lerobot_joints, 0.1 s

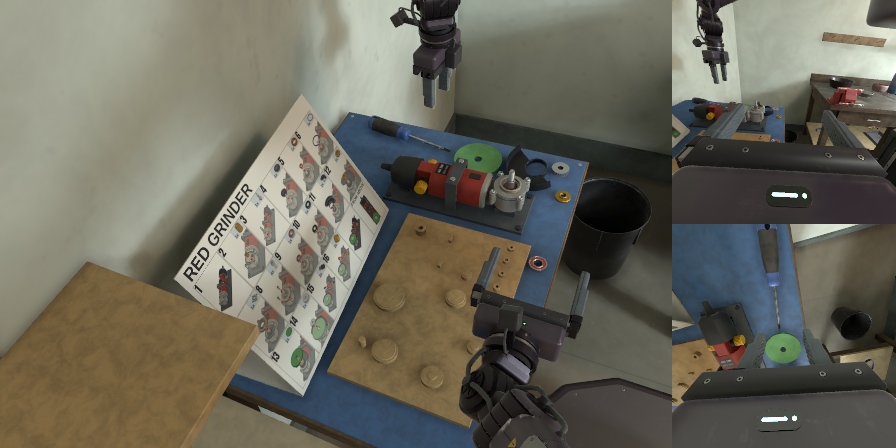R joints 95 37 -125 62 -63 18 -53, 585 -343 138, 0 0 -100, -14 -99 0, 53. L joints 46 72 -103 114 5 49 -143, 295 76 202, -1 -100 0, -100 1 0, 110. Torso joints 849. Base. Camera 266 609 898, 36 -55 -75, -90 -42 -12
{"right_j1.pos": 95.2, "right_j2.pos": 36.8, "right_j3.pos": -125.3, "right_j4.pos": 62.3, "right_j5.pos": -62.6, "right_j6.pos": 18.2, "right_j7.pos": -53.2, "right_grip.pos": 48, "left_j1.pos": 45.5, "left_j2.pos": 72.4, "left_j3.pos": -102.9, "left_j4.pos": 113.8, "left_j5.pos": 5.3, "left_j6.pos": 49.3, "left_j7.pos": -142.9, "left_grip.pos": 100, "t1.pos": 848.8, "forward.pos": 0.0, "left.pos": 0.0, "turn_left.pos": 0.0}

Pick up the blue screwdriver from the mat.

{"right_j1.pos": 94.6, "right_j2.pos": 35.7, "right_j3.pos": -125.6, "right_j4.pos": 60.3, "right_j5.pos": -62.6, "right_j6.pos": 19.1, "right_j7.pos": -53.7, "right_grip.pos": 48, "left_j1.pos": 45.6, "left_j2.pos": 71.9, "left_j3.pos": -102.6, "left_j4.pos": 113.0, "left_j5.pos": 5.4, "left_j6.pos": 49.5, "left_j7.pos": -142.2, "left_grip.pos": 100, "t1.pos": 848.8, "forward.pos": 17.1, "left.pos": 0.0, "turn_left.pos": 0.0}
